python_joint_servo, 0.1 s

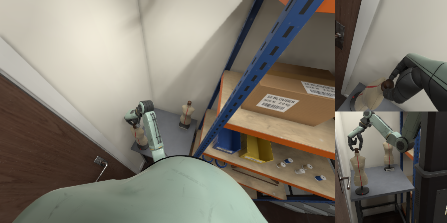R joints -39 15 111 29 -100 -40, 405 400 384, 0 0 -100, -1 100 0, 17, tips 20 32 149, 20 81 151, 8 53 84, -13 51 75. Torso joints 832. Base. Head 21 52. Camera 100 27 1085, 57 22 -79, 36 -93 0
arm.servo_j([-0.677, 0.267, 1.929, 0.499, -1.738, -0.702])
arm.gripper.move(0.017)
arm.move_thumb(0.020, 0.032, 0.149)
arm.move_index(0.020, 0.081, 0.151)
arm.move_middle(0.008, 0.053, 0.084)
arm.move_ring(-0.013, 0.051, 0.075)
torso.move(0.832)
base.move(0.000, 0.000, 0.000)
head.move(0.366, 0.916)

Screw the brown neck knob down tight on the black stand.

arm.servo_j([-0.678, 0.268, 1.928, 0.497, -1.739, -0.701])
arm.gripper.move(0.020)
arm.move_thumb(0.012, 0.030, 0.149)
arm.move_index(0.028, 0.082, 0.151)
